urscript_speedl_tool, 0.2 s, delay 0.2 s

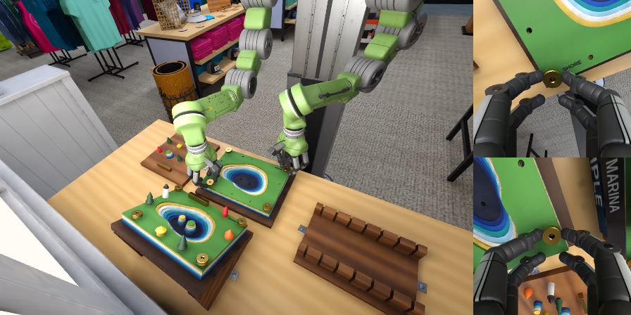R -155 553 453, -2 100 3, -77 0 -64, 22, tips 18 -19 147, 18 19 146, -18 17 146, -18 -17 146. L 130 554 488, 3 100 2, -53 -1 84, 20, tips 18 18 147, 18 -18 147, -18 -17 146, -18 17 146. Base. Camera 622, -7 71 70, 100 10 0

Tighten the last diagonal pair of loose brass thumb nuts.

speedl(in_tool([0.000, 0.000, 0.000, 0.00, 0.00, 0.00]), a=5) # right
rq_move(204) # right
set_thumb([0.000, -0.015, 0.000]) # right
set_index([0.000, 0.019, 0.001]) # right
set_middle([0.000, 0.011, 0.005]) # right
set_ring([0.000, -0.011, 0.005]) # right
speedl(in_tool([0.000, 0.000, 0.000, 0.00, 0.00, 0.00]), a=5) # left
rq_move(207) # left
set_thumb([-0.004, 0.010, -0.001]) # left
set_index([0.000, -0.013, -0.001]) # left
set_middle([0.000, 0.000, 0.000]) # left
set_ring([0.000, 0.000, 0.000]) # left
set_base([0.000, 0.000, 0.00])
